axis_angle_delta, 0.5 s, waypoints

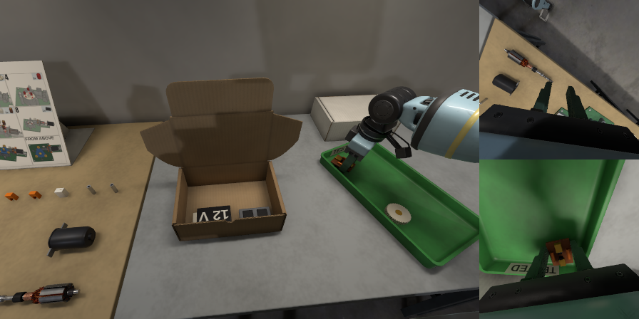R 581 -367 32, 9 6 -99, -64 77 -1, 43. L 252 472 170, 1 1 -100, -42 91 0, 30. Base. Head -5 46. Camera 178 -7 498, 69 -6 -72, -9 -100 0

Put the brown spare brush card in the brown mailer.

right position: -3.6 4.3 11.0; rotation: 0.02 0.03 -1.00 9.3; gripper: 3.3
left position: 0.0 0.0 0.1
base: 0.0 0.0 0.0
